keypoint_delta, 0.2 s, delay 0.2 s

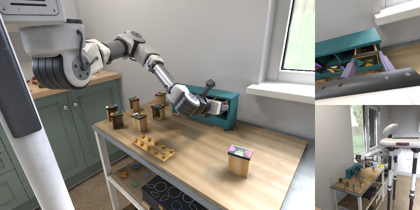R 231 292 687, 68 33 65, 69 0 -72, 59. Base. Camera 427, -3 36 93, 100 8 0

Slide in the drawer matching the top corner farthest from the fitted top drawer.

R500500500490501511510501489 B500500500
